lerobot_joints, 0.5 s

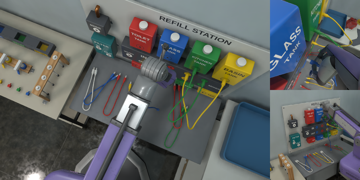R joints 14 108 73 -10 -90 96, 644 -160 1125, 44 35 -83, -16 -88 -45, 0, tips 18 36 105, 19 58 103, 7 33 70, -8 29 64, -17 31 57. Torso joints 667. Base. Camera 308 -129 2017, 25 6 -97, 23 -97 -1
{"j1.pos": 14.0, "j2.pos": 107.8, "j3.pos": 73.1, "j4.pos": -10.5, "j5.pos": -89.7, "j6.pos": 96.1, "grip.pos": 0, "thumb_x.pos": 18.4, "thumb_y.pos": 36.1, "thumb_z.pos": 104.9, "index_x.pos": 19.1, "index_y.pos": 57.7, "index_z.pos": 103.3, "middle_x.pos": 6.7, "middle_y.pos": 32.6, "middle_z.pos": 69.7, "ring_x.pos": -7.6, "ring_y.pos": 29.0, "ring_z.pos": 64.3, "little_x.pos": -16.9, "little_y.pos": 31.2, "little_z.pos": 56.6, "t1.pos": 667.1, "forward.pos": 0.0, "left.pos": 0.0, "turn_left.pos": 0.0}

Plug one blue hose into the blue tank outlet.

{"j1.pos": 14.8, "j2.pos": 107.9, "j3.pos": 88.8, "j4.pos": -7.5, "j5.pos": -89.6, "j6.pos": 96.2, "grip.pos": 0, "thumb_x.pos": 20.4, "thumb_y.pos": 57.1, "thumb_z.pos": 88.9, "index_x.pos": 23.1, "index_y.pos": 38.7, "index_z.pos": 89.3, "middle_x.pos": 6.7, "middle_y.pos": 31.6, "middle_z.pos": 68.7, "ring_x.pos": -8.6, "ring_y.pos": 29.0, "ring_z.pos": 62.3, "little_x.pos": -16.9, "little_y.pos": 31.2, "little_z.pos": 55.6, "t1.pos": 667.1, "forward.pos": -0.1, "left.pos": 0.0, "turn_left.pos": 0.0}
